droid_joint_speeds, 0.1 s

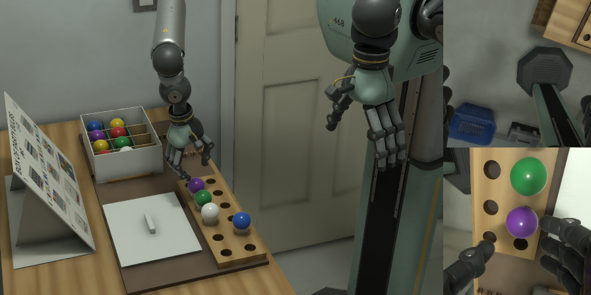R joints 83 42 -109 102 -73 0 153, 434 -224 129, -19 1 -98, 98 -5 -19, 45, tips 0 -32 145, 23 31 147, 0 31 147, -23 31 147. L joints 151 55 -130 130 -81 32 -115, 396 297 447, 0 0 -100, 0 -100 0, 126, tips 0 76 145, 23 -74 147, 0 -74 147, -23 -74 147. Torso joints 873. Base. Camera 1145 987 1014, -47 -72 -51, -84 55 0

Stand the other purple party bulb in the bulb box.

[0.01, -0.01, -0.01, 0.00, 0.00, 0.00, 0.01, 0.64, 0.000, 0.000, 0.000, 0.000, 0.000, 0.000, 0.000, 0.000, 0.000, 0.000, 0.000, 0.000, 0.00, 0.01, -0.01, 0.00, 0.00, 0.00, -0.01, 0.00, 0.000, 0.000, 0.000, 0.000, 0.000, 0.000, 0.000, 0.000, 0.000, 0.000, 0.000, 0.000, 0.000, 0.000, 0.000, 0.00]
